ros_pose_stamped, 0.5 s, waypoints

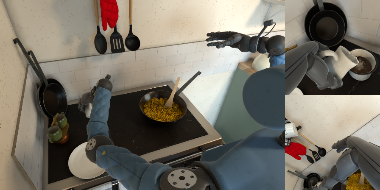R 514 -152 491, 30 93 -20, 94 -33 -9, 96, tips 17 -13 122, 29 106 124, 6 107 125, -18 107 121. L 703 369 120, 25 -17 -95, -41 -91 6, 64, tips 16 -8 124, 27 -85 125, 6 -90 124, -16 -86 121. Camera -94 414 803, 73 -30 -62, -36 -93 3
right_pose: {position: {x: 0.5138, y: -0.1520, z: 0.4915}, orientation: {x: -0.647, y: -0.424, z: -0.494, w: 0.396}}
right_gripper: {position: 0.0960}
right_thumb: {thumb_x: 0.0168, thumb_y: -0.0127, thumb_z: 0.1219}
right_index: {index_x: 0.0291, index_y: 0.1059, index_z: 0.1235}
right_middle: {middle_x: 0.0056, middle_y: 0.1070, middle_z: 0.1246}
right_ring: {ring_x: -0.0180, ring_y: 0.1068, ring_z: 0.1211}
left_pose: {position: {x: 0.7031, y: 0.3686, z: 0.1197}, orientation: {x: 0.967, y: -0.202, z: 0.141, w: 0.059}}
left_gripper: {position: 0.0636}
left_thumb: {thumb_x: 0.0161, thumb_y: -0.0076, thumb_z: 0.1235}
left_index: {index_x: 0.0271, index_y: -0.0853, index_z: 0.1246}
left_middle: {middle_x: 0.0056, middle_y: -0.0901, middle_z: 0.1243}
left_ring: {ring_x: -0.0161, ring_y: -0.0863, ring_z: 0.1213}

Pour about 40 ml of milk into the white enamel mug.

right_pose: {position: {x: 0.5133, y: -0.1516, z: 0.4917}, orientation: {x: -0.647, y: -0.424, z: -0.494, w: 0.395}}
left_pose: {position: {x: 0.6970, y: 0.3716, z: 0.1147}, orientation: {x: 0.936, y: -0.199, z: 0.276, w: 0.088}}
left_gripper: {position: 0.0486}
left_thumb: {thumb_x: 0.0202, thumb_y: -0.0486, thumb_z: 0.1146}
left_index: {index_x: 0.0251, index_y: -0.0626, index_z: 0.1216}
left_middle: {middle_x: 0.0056, middle_y: -0.0751, middle_z: 0.1223}
left_ring: {ring_x: -0.0160, ring_y: -0.0807, ring_z: 0.1204}
